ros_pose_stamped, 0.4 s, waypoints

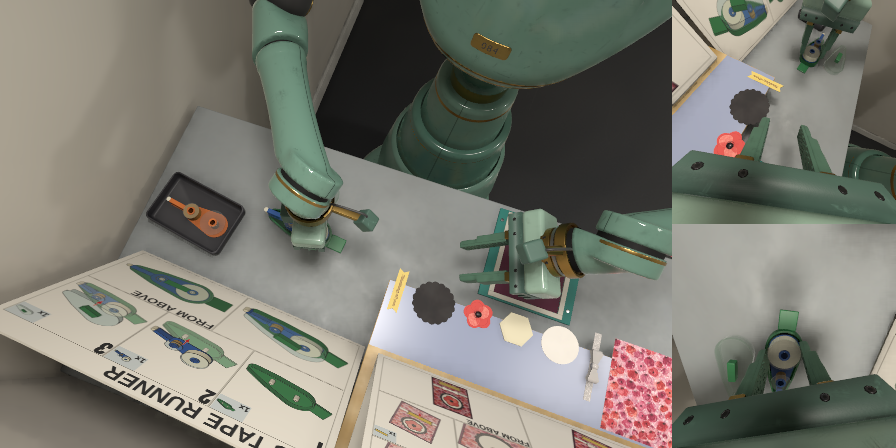R 479 -114 33, -1 0 -100, 91 42 -1, 43. L 423 126 103, 27 -61 -75, -91 -41 0, 40. Base. Camera 642 27 746, -25 -16 -95, -50 87 -1
right_pose: {position: {x: 0.4795, y: -0.1139, z: 0.0333}, orientation: {x: -0.538, y: -0.843, z: 0.001, w: 0.005}}
right_gripper: {position: 0.0430}
left_pose: {position: {x: 0.4233, y: 0.1262, z: 0.1030}, orientation: {x: 0.785, y: -0.507, z: 0.299, w: 0.194}}
left_gripper: {position: 0.0398}
base: {forward: 0.0000, left: 0.0000, turn_left: 0.000}

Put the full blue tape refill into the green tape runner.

right_pose: {position: {x: 0.4798, y: -0.1141, z: 0.0242}, orientation: {x: -0.538, y: -0.843, z: 0.001, w: 0.004}}
right_gripper: {position: 0.0336}
left_pose: {position: {x: 0.4233, y: 0.1263, z: 0.1030}, orientation: {x: 0.785, y: -0.507, z: 0.299, w: 0.194}}
base: {forward: 0.0000, left: 0.0001, turn_left: 0.000}
